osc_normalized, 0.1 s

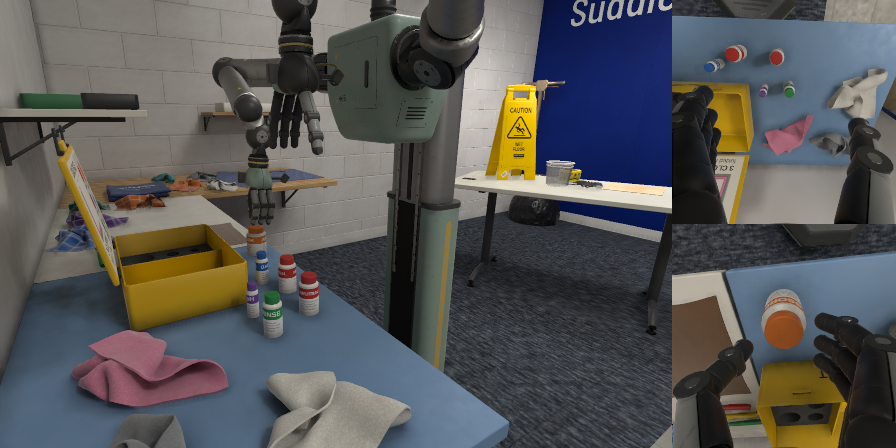R 334 -219 118, 9 1 -100, -3 100 0, 60, tips 0 -40 145, 23 38 147, 0 38 147, -23 38 147. L 379 202 362, -1 1 -100, 0 100 1, 126, tips 0 76 145, 23 -74 147, 0 -74 147, -23 -74 147. Base. Camera 670 853 412, -48 -83 -28, -87 49 1

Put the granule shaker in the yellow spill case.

[-0.004, 0.001, -0.036, 0.000, 0.000, 0.000, 0.21, 0.000, 0.000, 0.000, 0.000, 0.000, 0.000, 0.000, 0.000, 0.000, 0.000, 0.000, 0.000, 0.000, 0.000, 0.000, 0.000, 0.000, 0.000, -1.00, 0.000, 0.000, 0.000, 0.000, 0.000, 0.000, 0.000, 0.000, 0.000, 0.000, 0.000, 0.000, 0.000, 0.000, 0.000]
